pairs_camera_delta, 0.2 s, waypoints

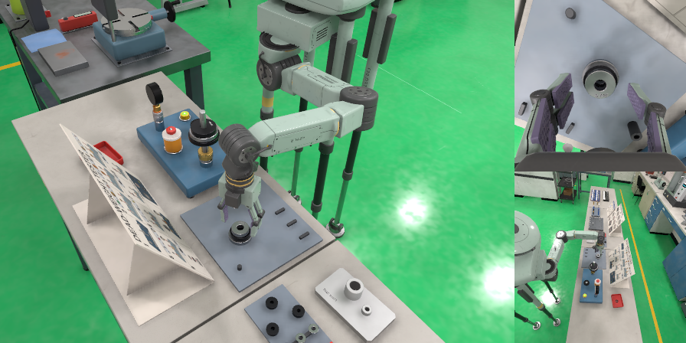R -42 122 1089, -2 72 70, -92 -29 27, 72. Base. Camera 908, 2 -72 -70

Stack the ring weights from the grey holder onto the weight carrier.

position x=+0 y=+2 z=+2 rotation rx=+0.0 ry=+0.0 rz=+0.0 | base forward=+0 left=+0 turn_left=+0.0
